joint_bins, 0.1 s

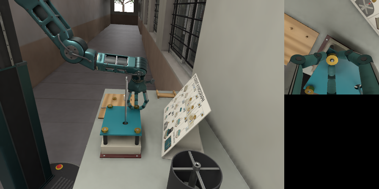R joints -22 27 58 40 -86 87, 466 236 129, 0 0 -100, 38 -92 0, 30, tips 0 -22 151, 21 12 152, -20 11 151. Torso joints 809. Base. Camera 720 -520 586, -26 86 -44, 95 32 6

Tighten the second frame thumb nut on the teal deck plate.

128 128 128 128 128 128 45 128 130 129 127 127 128 130 127 128 128 128 128 128
